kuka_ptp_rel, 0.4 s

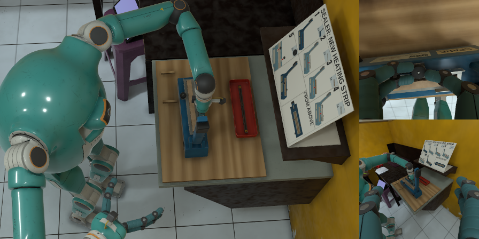R joints 51 72 21 97 131 -87 66, 412 -277 547, 24 93 -30, 97 -26 -4, 126, tips 0 -75 146, 12 74 147, -12 74 147. L joints 69 67 -63 109 -100 83 -19, 444 252 94, 0 0 -100, 26 -97 0, 16, tips 0 17 129, 12 -16 131, -12 -15 131. Torso joints 463. Base. Camera 634 -633 1816, -14 43 -89, 94 34 2

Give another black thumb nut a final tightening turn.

L: PTP_REL {A1 0.74, A2 0.33, A3 -1.10, A4 0.15, A5 0.34, A6 -0.57, A7 -26.01}
L: GRIP(1.4)
L: SET_thumb({thumb_x 0.0, thumb_y -3.4, thumb_z -2.6})
L: SET_index({index_x 0.0, index_y 4.2, index_z -1.8})
L: SET_middle({middle_x 0.0, middle_y 3.6, middle_z -1.9})
